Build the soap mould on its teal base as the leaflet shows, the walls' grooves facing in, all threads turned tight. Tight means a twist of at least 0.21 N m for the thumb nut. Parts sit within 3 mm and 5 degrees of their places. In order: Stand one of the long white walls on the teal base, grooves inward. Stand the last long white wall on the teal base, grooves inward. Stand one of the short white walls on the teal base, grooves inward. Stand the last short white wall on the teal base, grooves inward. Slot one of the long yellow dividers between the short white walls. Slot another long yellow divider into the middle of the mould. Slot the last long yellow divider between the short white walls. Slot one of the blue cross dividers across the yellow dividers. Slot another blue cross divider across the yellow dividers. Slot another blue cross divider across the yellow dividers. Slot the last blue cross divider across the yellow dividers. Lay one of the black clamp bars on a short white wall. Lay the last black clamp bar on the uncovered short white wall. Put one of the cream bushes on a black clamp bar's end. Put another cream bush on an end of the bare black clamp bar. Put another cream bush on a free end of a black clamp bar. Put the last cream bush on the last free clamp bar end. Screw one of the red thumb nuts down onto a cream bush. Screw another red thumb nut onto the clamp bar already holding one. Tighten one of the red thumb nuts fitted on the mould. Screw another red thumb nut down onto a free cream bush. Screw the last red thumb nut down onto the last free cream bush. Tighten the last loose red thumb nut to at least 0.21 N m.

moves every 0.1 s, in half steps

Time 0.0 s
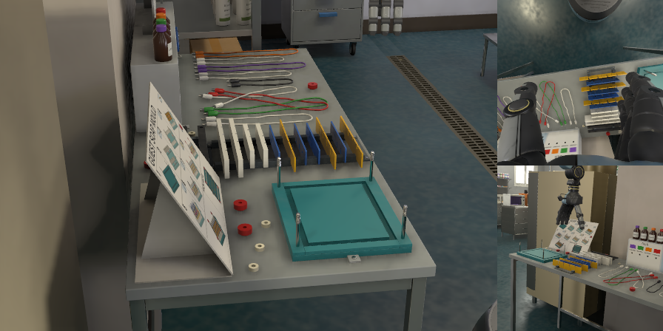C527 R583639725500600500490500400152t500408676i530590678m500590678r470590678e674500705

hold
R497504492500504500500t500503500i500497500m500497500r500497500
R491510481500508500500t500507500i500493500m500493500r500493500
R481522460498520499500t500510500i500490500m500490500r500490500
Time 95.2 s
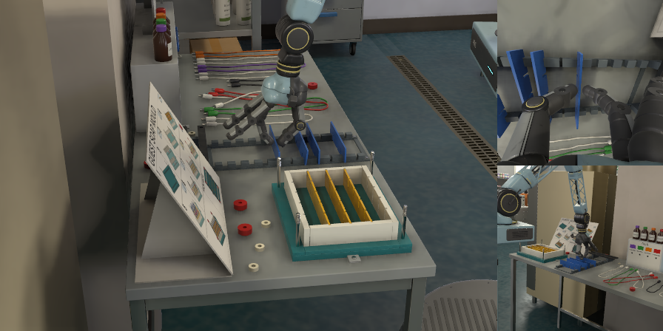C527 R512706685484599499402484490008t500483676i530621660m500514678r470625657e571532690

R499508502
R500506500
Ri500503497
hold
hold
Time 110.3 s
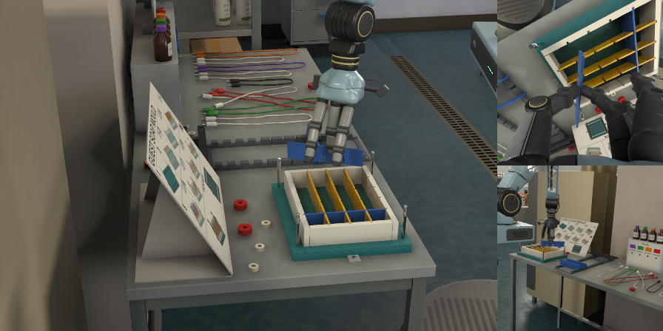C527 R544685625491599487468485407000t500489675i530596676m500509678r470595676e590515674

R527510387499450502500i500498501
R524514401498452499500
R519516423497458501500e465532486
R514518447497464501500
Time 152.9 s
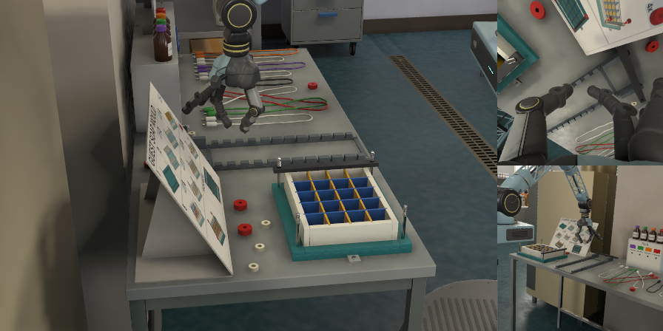C527 R487684662498600505416496554025t500475676i530624657m500524678r470624657e569535672

R391504559498438504500
R392508560496442503500
R399522556496446503500
R407540552497450501500
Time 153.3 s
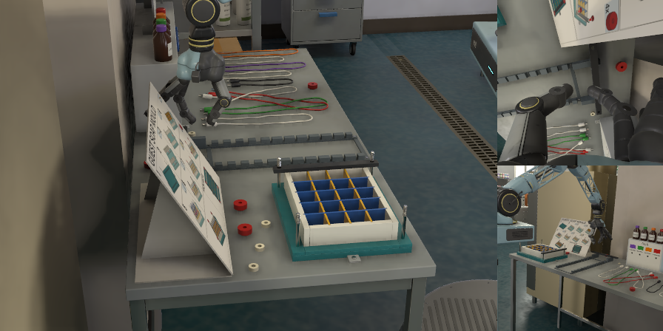C527 R463686675496600501401496509025t500475676i530624657m500524678r470624657e559548686

R432556537499460502500
R456560524499474502500
R478550510
R492536503
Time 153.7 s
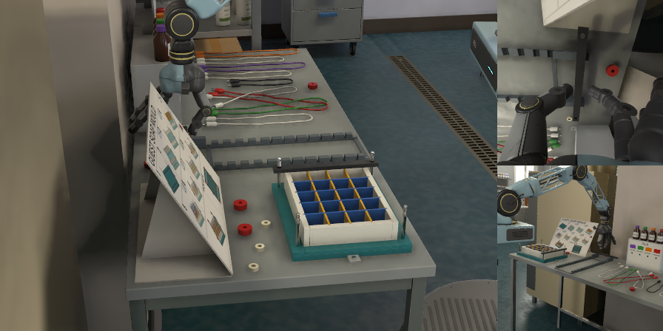C527 R453697681496600499401496489025t500475676i530624657m500524678r470624657e551563692

R498520499
hold
hold
hold
hold
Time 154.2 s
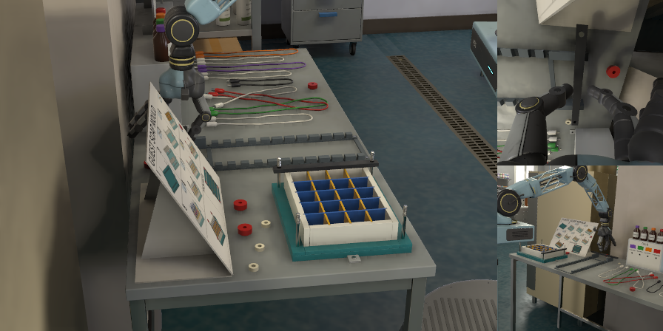C527 R452699681496600500401495489025t500475676i530624657m500524678r470624657e551565692

R503514493499502502500
R507530486499504502500
R507538486
R503532493
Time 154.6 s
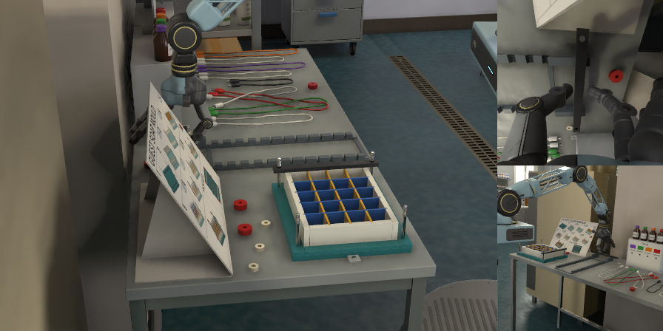C527 R453704679495600499401495491025t500475676i530624657m500524678r470624657e550566691

R500524500
R499518502
R500514500
R500508500
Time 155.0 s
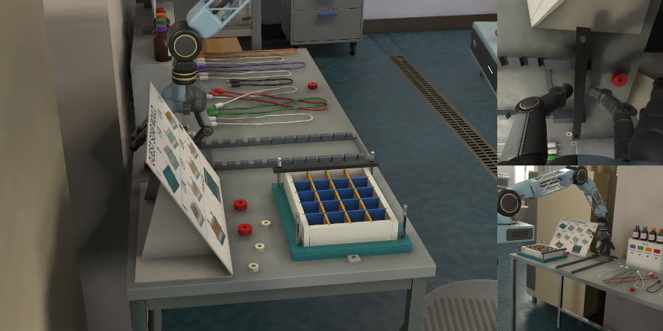C527 R453708679495600499401495491025t500475676i530624657m500524678r470624657e549569691

hold
hold
hold
Rt500503500m500496500
Rt500504500m500495500
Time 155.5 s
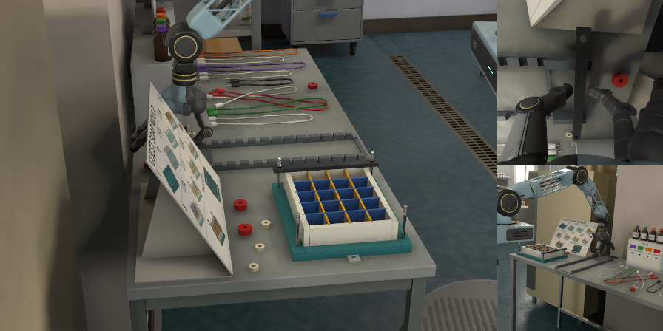C527 R453708679495600499401495491023t500476676i530624657m500522678r470624657e549569691

Rt500504500m500495500
Rt500504500m500495500
Rt500499500m500495500
Rt500504499m500493498r500499501
Rt500513495i500494505m500480491r500496503
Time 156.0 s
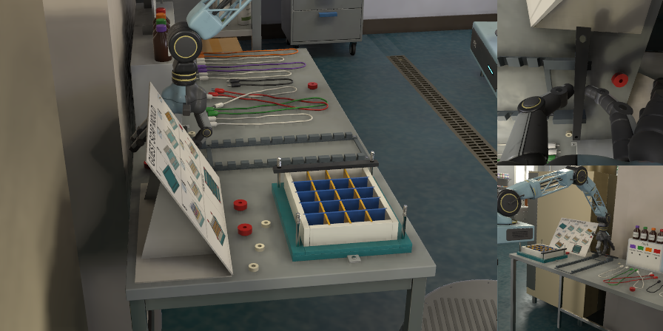C527 R453708679495600499401495491016t500478676i530624657m500517678r470624657e549569691

Rt500522491i500493506m500470484r500494505
Rt500523489i500492506m500467482r500492506
R501494503t500524489i500492506m500467482r500492506
R499488506t500523490i500492506r500492506
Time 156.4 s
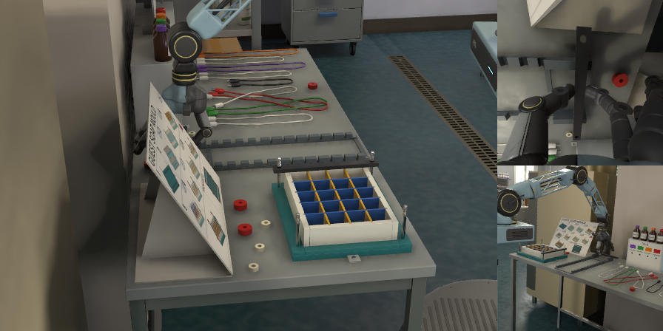C527 R453708679495600499401495491013t500480675i530615665m500517677r470615664e549569691

R499482511i500492505r500492505
R500476509i500492505r500492505
R500470504i500492505r500492505
R500452500i500492505r500494504
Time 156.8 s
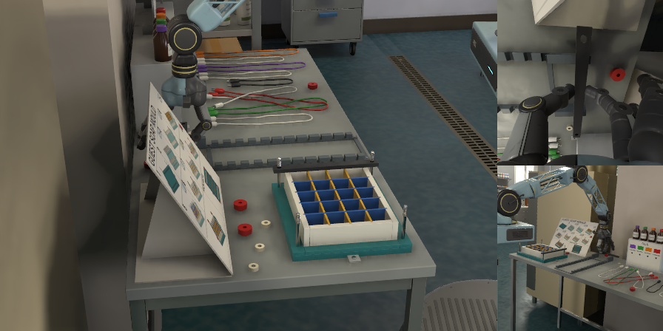C527 R453703681495600499401495491013t500480675i530605671m500517677r470606670e550566692

R500430500i500492505r500494504
R502404501i500493504r500493504
R505382503r500493504
R521370503501496498500r500493503
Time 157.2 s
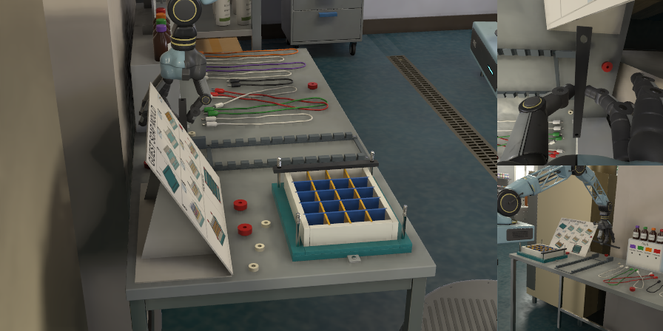C527 R454683681494600499401494491013t500480675i530597676m500517677r470598675e555556692

R546370506501490498500e559404516
R580396509501480498500
R609436511501470498500
R628474496503462499500
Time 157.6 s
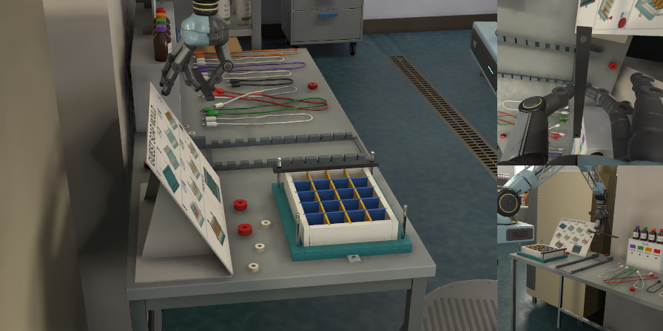C527 R471666682494600499403494475013t500480675i530597676m500517677r470594676e569535696

R632492469503458499500
R622498438501458498500
R606500410501458498500
R590500392501458498500
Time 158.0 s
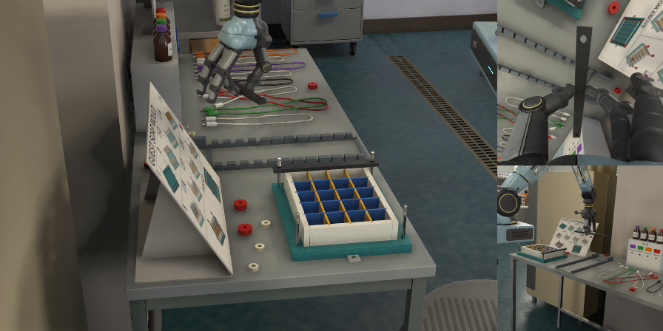C527 R494665669494600498415494448013t500480675i530597676m500517677r470594676e581521695

R580500381502458496500
R576500379501458498500
R573500382501456498500
R576500381500456500500
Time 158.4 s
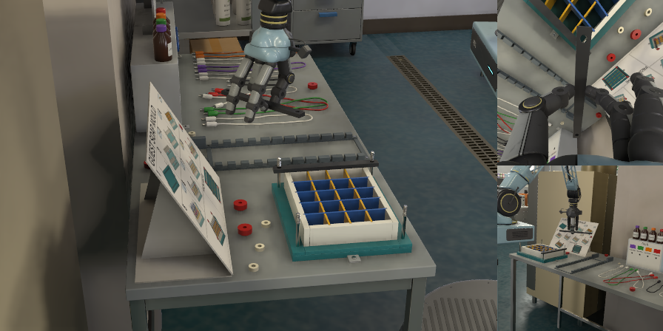C527 R509665645495600498434495425013t500480675i530597676m500517677r470594676e586517686

R576498381502456501500
R576498381500456500500
R573498382500456500500e508496464
R575500383500458500500e504500462
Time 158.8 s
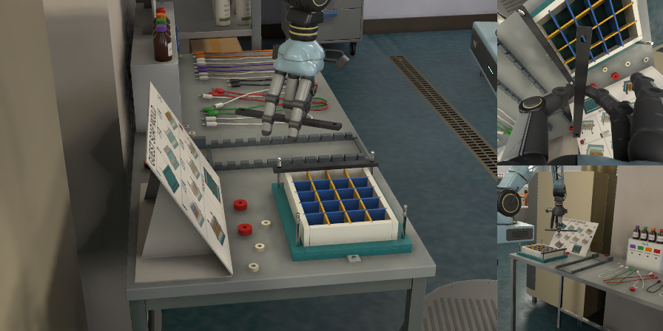C527 R523665621495600497459495409013t500480675i530597676m500517677r470594676e589515678

R574500380500458500500
R576500379500460500500
R576500381500462500500
R575506383499462502500
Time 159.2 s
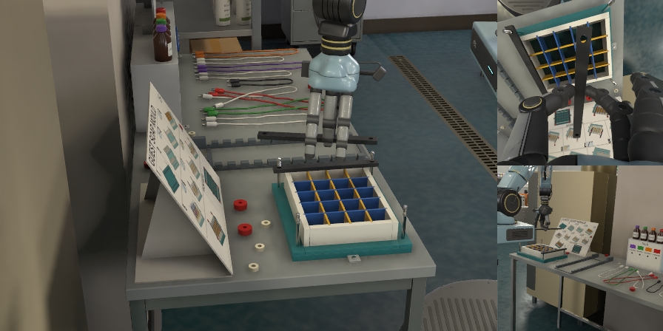C527 R538666597496600496486496401013t500480675i530597676m500517677r470594676e590515668

R575516383499464502500
R568540393500466500500
R557568412500470500500
R538586438498478499500
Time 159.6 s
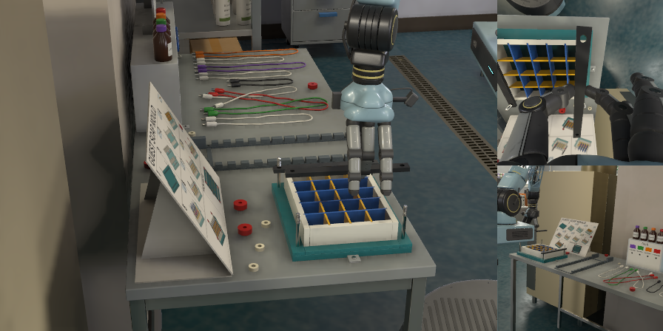C527 R551676577496600496509496400013t500480675i530597676m500517677r470594676e588521654

R523586464
R509570485
R504550497499500502500
R500528500
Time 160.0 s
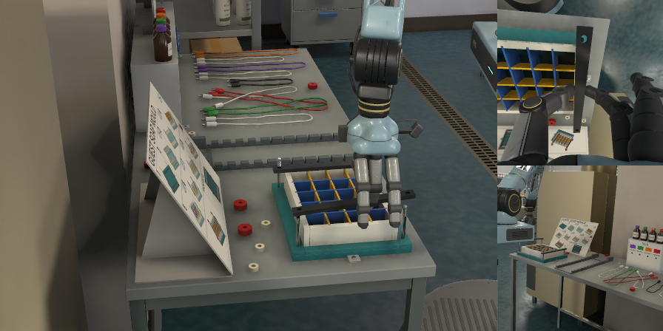C527 R553689573497600495511496401013t500480675i530597676m500517677r470594676e582529645

hold
hold
hold
hold
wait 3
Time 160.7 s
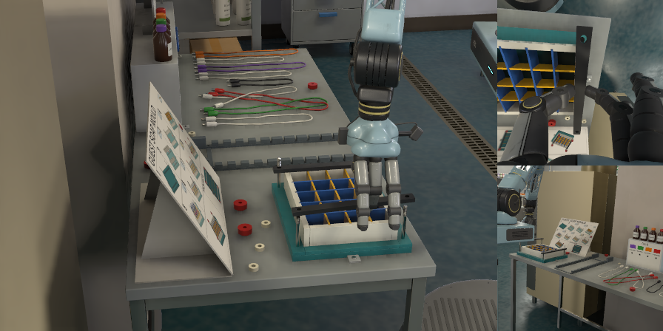C527 R553689573496600495511495401013t500480675i530597676m500517677r470594676e582530644

R497504501499500506500
R493508501498500510500
R495510502498500508500
R496506500
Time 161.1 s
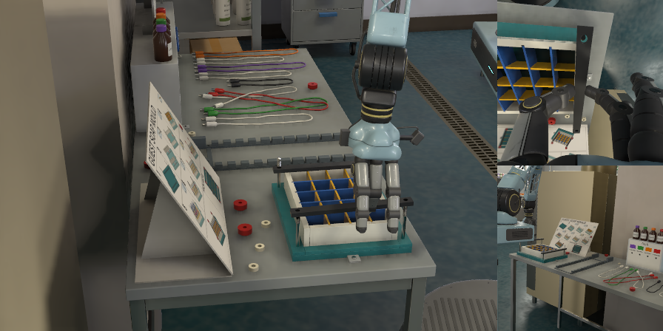C527 R552691574492600494512495401013t500480675i530597676m500517677r470594676e584529642

R496506503
R496508500499500502500
R496510500
R496510500
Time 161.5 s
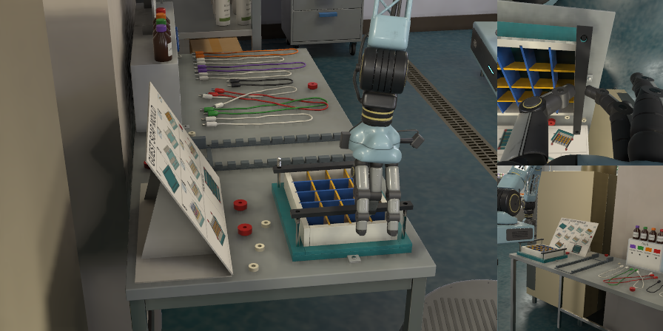C527 R552692573491599494512495401013t500480675i530597676m500517677r470594676e585530640

R496508500
hold
hold
hold
R493510501
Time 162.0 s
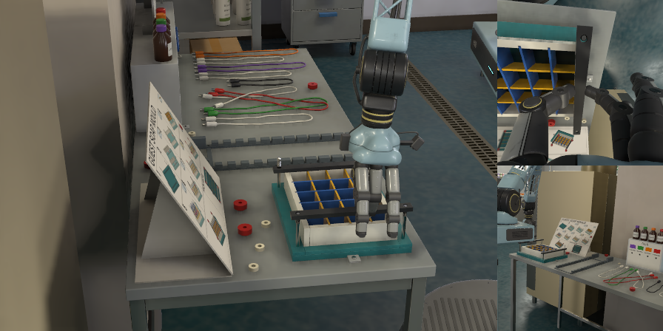C527 R552693573491599494512495401013t500480675i530597676m500517677r470594676e584530640

R493520501
R491528500
R491528500
R493524501
